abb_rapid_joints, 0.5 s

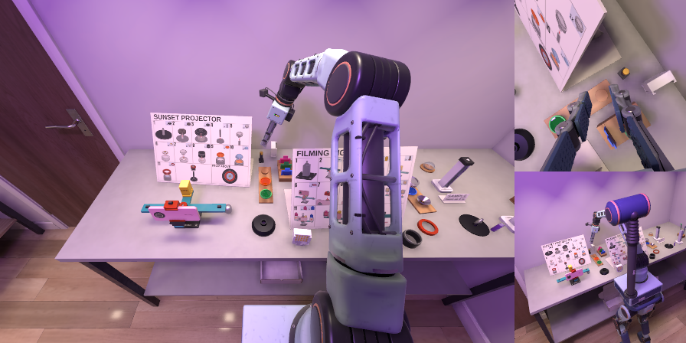R joints 8 46 16 68 6 60 -70, 677 98 192, 12 30 -95, 94 -33 1, 30. Torso joints 407. Base. Head 0 46. Camera 1 135 695, 70 0 -72, 0 -100 0
MoveAbsJ [7.7,46.0,16.5,67.8,5.8,59.7,-70.4], vmax, fine, tool0;
g_MoveTo 29.8;
Set_torso [407.1];
Set_base [0.0,0.0,0.0];
Set_head [0.0,45.8];

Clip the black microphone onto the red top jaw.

MoveAbsJ [6.3,63.1,16.3,49.5,6.6,59.6,-70.5], vmax, fine, tool0;
